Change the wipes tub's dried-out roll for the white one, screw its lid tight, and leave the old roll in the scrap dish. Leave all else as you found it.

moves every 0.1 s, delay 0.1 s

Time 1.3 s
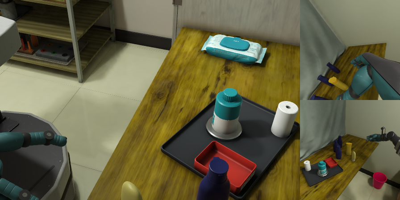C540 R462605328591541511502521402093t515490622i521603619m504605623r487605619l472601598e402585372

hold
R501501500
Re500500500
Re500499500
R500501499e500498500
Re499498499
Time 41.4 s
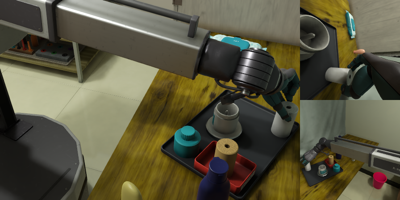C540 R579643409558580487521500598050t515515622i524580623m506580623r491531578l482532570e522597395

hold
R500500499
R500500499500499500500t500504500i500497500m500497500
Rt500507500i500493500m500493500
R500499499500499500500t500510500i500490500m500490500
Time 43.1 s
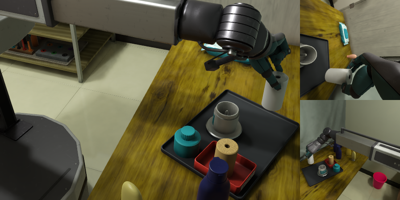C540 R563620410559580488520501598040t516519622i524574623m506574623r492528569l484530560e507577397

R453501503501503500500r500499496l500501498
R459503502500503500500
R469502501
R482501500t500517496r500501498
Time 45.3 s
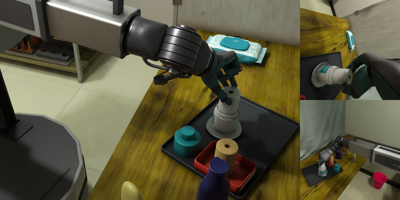C540 R543635411556582487524499597040t515519622i524574623m506574623r492529565l483531557e488591399

R500510499
hold
hold
hold
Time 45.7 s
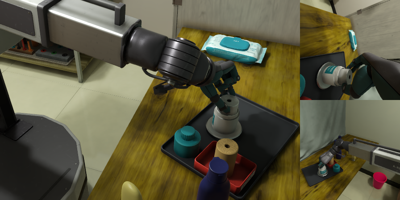C540 R543639411556582487524499597040t515519622i524574623m506574623r492529565l483531557e488593399

R500501499t500509498i499495499m500496499
R500503499t501500500i500501500m500501500r500500501
Rt500499500r500500501
Rr500500499
Rt500499500i500501500m500501500r500500499
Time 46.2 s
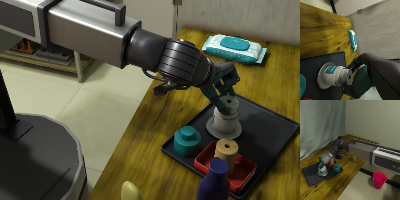C540 R543640411556581487524499597044t515517622i524576623m506576623r493529565l483531557e488594399

R500499499t500499500
R500494499t500495500i500505500m500505500r500500501
R500488500t500493500i500509500m500508500r499500503l500500506
R499481500t500490500i500511500m500510500l500500505
R498476498500500501500t500490500i500511499m500511500r499502508l499501509
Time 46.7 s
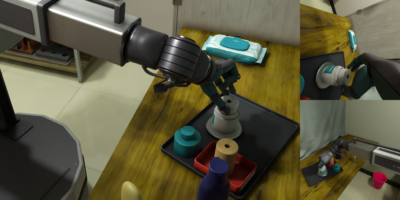C540 R543636411556582487524499597056t515512622i524582623m506582623r492529568l483531560e488590399

R492477493501500503500t500489500i500510499m500511500
R484484488502500506500t500490500i500509498m500510500r500502506
R473492480503500511500t500494500r500501503
R465499473503500514500t500498500r500501502l500501502
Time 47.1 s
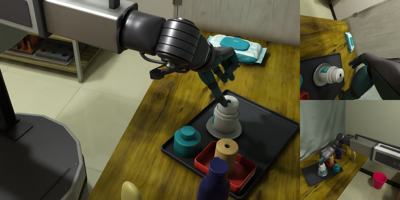C540 R538628408551585488524499597081t515499622i524595622m506595623r492531575l482532567e485582394

R462503471504501516500r500500502l500501504
R463506472504501517500
R473513478504500517500l500500502
R484520486504500515500
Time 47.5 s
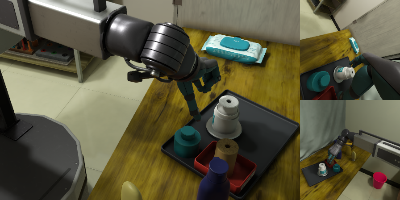C540 R521630396530595493525500597083t515498622i524596621m506597623r492531578l482532570e481581383

R494523494503500512500
R499521498502500509500
R501513499501500506500
hold
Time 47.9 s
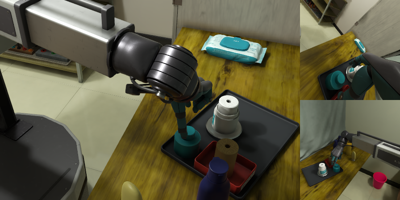C540 R518639394514599496525500597083t515498622i524596621m506597623r492531578l482532570e486587380

hold
hold
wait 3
R501501500
hold
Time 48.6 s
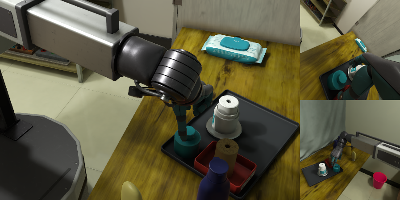C540 R519639394513599496525500597083t515498622i524596621m506597623r492531578l482532570e487587380

hold
hold
R500507499t500503500i500497501m500497500
R501516498t500505500i500495501m500496500
R501523498
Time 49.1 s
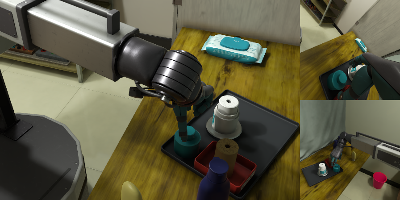C540 R519641394513599496525500597081t515499622i524595622m506596623r492531578l482532570e487590380

R501526499t500504500i500496501m500496500
R501522499t500504500i500496501m500496500
R500515500m500496500
R500507500t500501500i500497501m501500500
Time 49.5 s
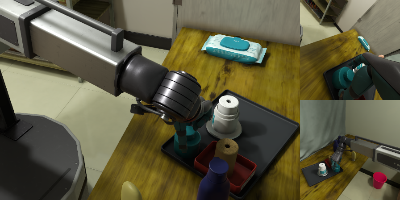C540 R519651393513599496525500597070t515505622i524589623m506591623r492531578l482532570e487598380

Rt500506500i499495500m500497499r500499497l501500498
R500500499t500501500i500501500m500499500r499500500l501500501
Rt500504500i499500500m500496500r500500499l501500500
Rt500499500i501500500m500498500r500500501l500500502
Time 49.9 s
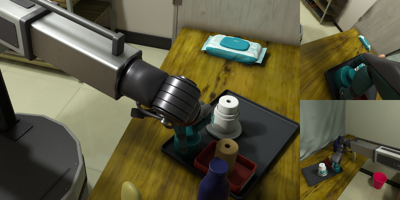C540 R519652393513599496525500597064t515508622i524587623m506588623r491531578l482532570e487598380

Rt500503500i500495500m500495500
R500500500500499500500t500505500i500492500m500493500
Rt500509500i500490500m500490500
R500499500500499500500t500501500i500502500m500493500
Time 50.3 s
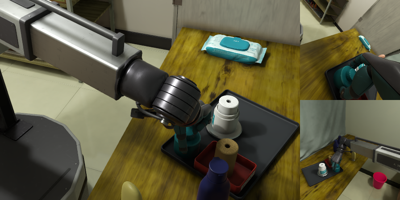C540 R519653394513599496525500597057t515510622i524582623m506583623r492531579l482532571e487598380

R500499499500498500500t500508499i499500500m500498499r500500498l501500499
R500499499t501517498i499496500m500496499r500499496l501499497
R501492500500497500500t501523496i499491500m500492498l502499496
R501483501500495500500t501520497m500489498r500499496l502499496
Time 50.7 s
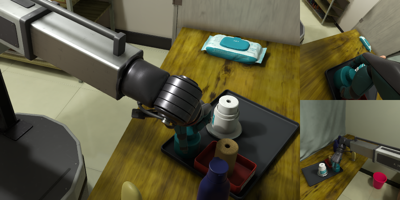C540 R519652394513599497522500597056t515512622i523583623m506583623r492531576l482531569e488597379

R502472501500492500500t501521496i499488499m500487497r500499496l502500496
R503461501500489500500r500499496l501499496
R504455502501487500500r500499496l501499496
R506455503501486500500m500488498r500499496l501499496
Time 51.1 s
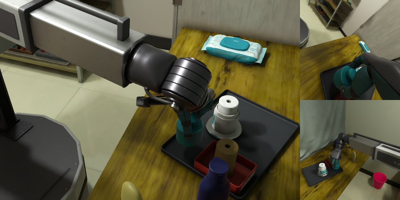C540 R520638395514599498509501600054t515512622i524582623m506582623r492529572l483530563e493584379

R513463507500485500500r500499496
R520473511500484500500t501522496r500499496
R527486516500483500500r500499496l500501499
R532497519500483501500
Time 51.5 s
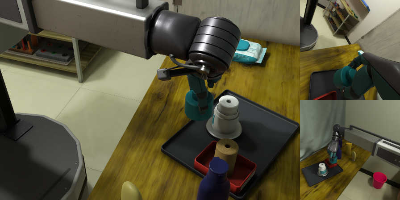C540 R527624399514599502486500599055t515512622i524582623m506582623r492528569l484529560e507574382

R534503521500484501500
R533504521501485500500r500500497l500501499
R527504517501488499500
R518503511500492499500
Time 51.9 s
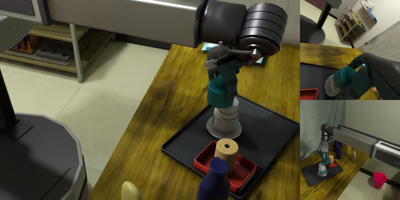C540 R541625408513599505463500593055t515512622i524582623m506582623r492528566l483531558e526575390

R509501505500496500500
Rr500501498
hold
hold
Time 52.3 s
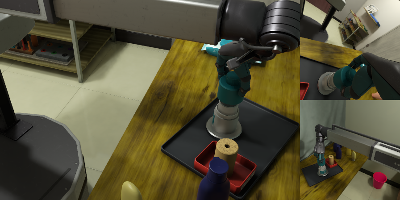C540 R544625411512599506458500591055t515512622i524582623m506582623r492528565l483531557e529575392

hold
hold
hold
R499500499
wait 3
R500505499
R500512499500500501500
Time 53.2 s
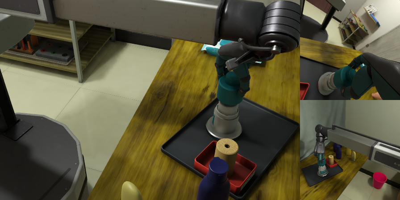C540 R544626410512599506458500591055t515512622i524582623m506582623r492529565l483531557e529576392

R500516499
R500517499
R499515499
R499511499
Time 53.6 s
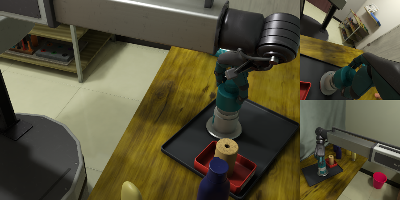C540 R544633410511599506458500591055t515512622i524582623m506582623r492529565l483531557e529582392

R500508499
R500507499500502500500
R500504500500511500500
R499501500500524500500
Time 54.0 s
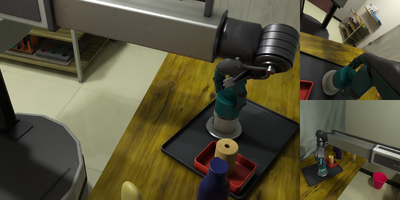C540 R544636410512599505461500592054t515512622i524582623m506582623r492529565l483531557e528585391

R499500500500537500500
R499500500500547500500t503522496r499500498l501500500
R500500500500552500500
R500500500501552500500
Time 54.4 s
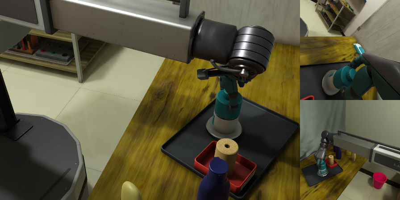C540 R544636411512599497518500598054t514512622i524582623m506582623r492529564l483531557e511585393

R500500500501552499500
R500501500500553499500
R500501500500553500500
R500501500500552500500
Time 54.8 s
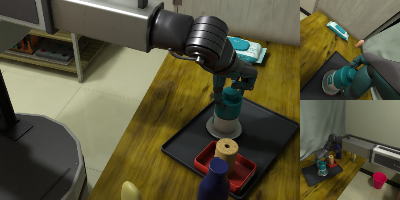C540 R544637411507599490582500557054t515513622i524582623m506582623r492528564l483531556e495585406

R501501500499552500500
R501501499499552500500
R501501499499552500500
R501501499499552500500
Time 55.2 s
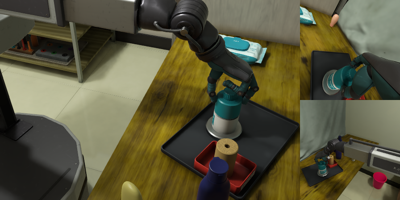C540 R544636411497599489599501484054t516513622i524582623m506582623r492528564l483531556e494585424

R501501499499553500500
R501501498499553500500
R501501498499553501500
R500501498499553501500
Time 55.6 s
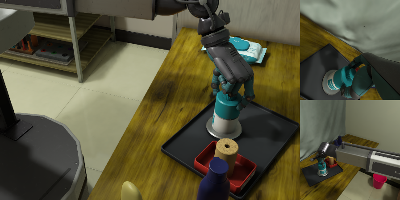C540 R544636411491599493559500419054t516512622i524582623m506582623r492528564l483531556e507585437

R500501497499553501500
R500501497500552501500
R500500497500552502500
R500500497500551502500
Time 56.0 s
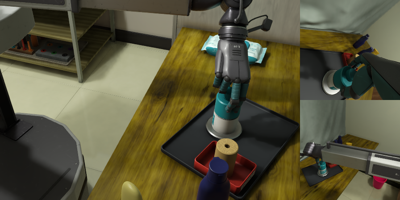C540 R544637410489599502486500401054t516512622i524582623m506582623r492528564l483531556e527585438

R500500497500543502500
R499500498500532501500
R499500498500518501500
hold
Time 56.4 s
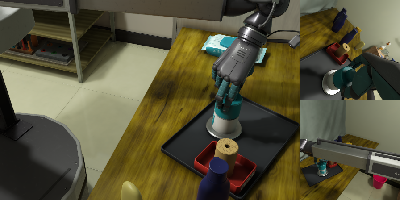C540 R544637410491599507435500424054t515512622i524582623m506581623r492528564l483531556e539585432

hold
Rt502517497i499492500m500491498
Rt501506499i500497500m500497499r500500499l500500501
R500500498500499500500t500499500i500501500m500501500r500500499l500500499
R500500498500498500500r499500500l501500500
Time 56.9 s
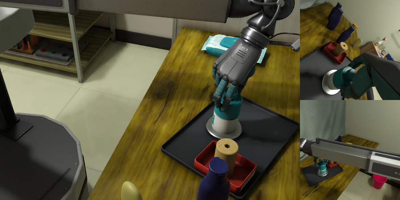C540 R544637410491599508434500425056t515511622i524583623m506582623r492528564l483531556e539585431

R500500499500496501500t500499500i500501500m500501500r499500500l501500500
R500500499500493501500i500501500m500501500r500500501
R500500499500484500500t500497500i500503500m500503500r501500500
R500500499500474500500t500495499i500506500m500505500r500500503l500500502
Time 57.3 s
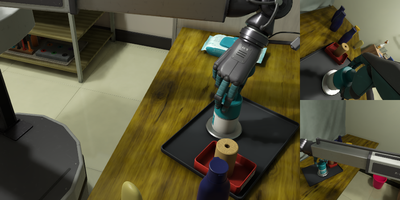C540 R545637410489599507444500417060t516509623i524584623m506584623r492528565l483531556e537585433

R499500500500462500500t499495499i500505500l500500508
R499500501500452500500t499498499r499502509l500500507
R499500501500447499500t500501500l500501510
R499500501500446499500r500501504
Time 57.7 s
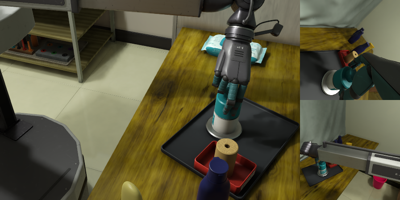C540 R544637410487599499507500400069t515505622i524589623m506588623r492530573l483531564e520585439

R499500501500447499500r500501503l499501504
R499500500500447499500t500501500i500499500r500501503l500501502
R499500500500446499500l500501502
R499499500500446499500l500501502
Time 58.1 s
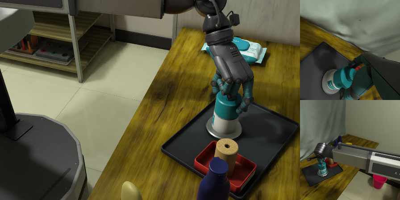C540 R544637410491599490576501435067t515507622i524588623m506588623r492531577l482532568e500585433

R499499500500447499500l500501502
R499499500501447499500
R499499499501446499500
R499499498501446498500l500500501
